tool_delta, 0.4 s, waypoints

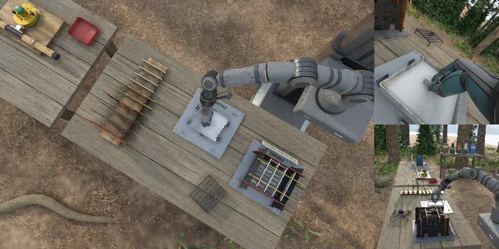R 97 1069 167, 21 96 -17, -42 -7 -90, 0, tips 14 34 104, 18 44 104, 5 42 105. Base. Camera 1919, 0 99 14, 100 0 0

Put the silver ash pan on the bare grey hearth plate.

R498499507499501500501t504532481i498480488m499488493 B500500500
